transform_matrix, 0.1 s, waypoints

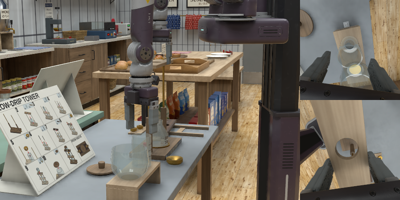R 300 -101 346, 0 0 -100, 95 -31 0, 72. L 364 338 192, 0 0 -100, -76 65 0, 80. Base. Camera 354 1727 527, -1 -98 -18, -100 1 -1
right matrix: 0.307 0.952 0.001 0.300 0.952 -0.307 0.002 -0.101 0.003 0.000 -1.000 0.346; gripper: 0.072
left matrix: -0.645 -0.764 -0.002 0.364 -0.764 0.645 -0.001 0.338 0.001 0.001 -1.000 0.192; gripper: 0.080
base: 0.000 0.000 0.000

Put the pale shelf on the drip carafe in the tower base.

right matrix: 0.303 0.953 0.003 0.299 0.953 -0.303 0.003 -0.101 0.003 0.002 -1.000 0.335; gripper: 0.061
left matrix: -0.645 -0.764 -0.002 0.364 -0.764 0.645 0.000 0.338 0.001 0.001 -1.000 0.192
base: 0.001 0.000 -0.001
